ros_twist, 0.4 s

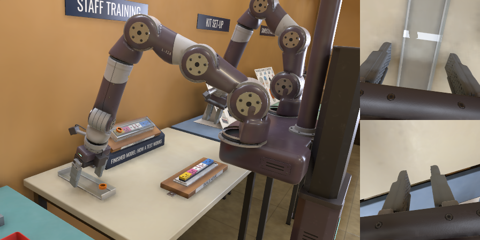R 356 -207 146, 23 -12 -97, 97 2 23, 34. L 497 355 29, 33 -1 -94, -4 -100 0, 85. Base. Camera -216 936 500, 52 -81 -28, -82 -56 8

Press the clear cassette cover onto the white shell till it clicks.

right_twist: {linear: {x: 0.000, y: 0.000, z: 0.000}, angular: {x: 0.00, y: 0.00, z: 0.00}}
right_gripper: {position: 0.034}
left_twist: {linear: {x: 0.004, y: 0.000, z: -0.015}, angular: {x: 0.00, y: 0.00, z: 0.00}}
left_gripper: {position: 0.085}
cmd_vel: {linear: {x: 0.000, y: 0.000}, angular: {z: 0.000}}
